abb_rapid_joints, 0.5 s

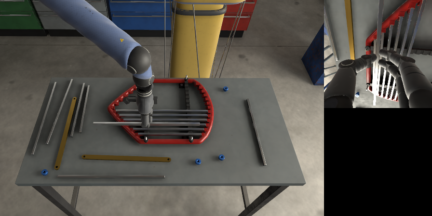R joints 85 50 -112 111 -64 -16 -31, 672 -293 959, 9 1 -100, -100 -1 -9, 4, tips 0 -15 176, 15 11 177, -15 11 177. Torso joints 927. Base. Camera 1266 -232 1881, -59 1 -81, -1 100 1
MoveAbsJ [85.4,49.6,-111.8,111.2,-64.5,-16.1,-31.4], vmax, fine, tool0;
g_MoveTo 3.5;
Set_thumb [0.0,-14.7,175.6];
Set_index [15.2,11.4,177.5];
Set_middle [-15.2,11.4,177.0];
Set_torso [926.8];
Set_base [0.0,0.0,0.0];

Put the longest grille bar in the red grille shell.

MoveAbsJ [82.0,49.4,-114.0,125.8,-64.8,-28.9,-18.5], vmax, fine, tool0;
g_MoveTo 0.0;
Set_thumb [0.0,11.9,161.4];
Set_index [15.2,-9.2,167.3];
Set_middle [-15.2,-9.2,167.1];
Set_torso [929.4];
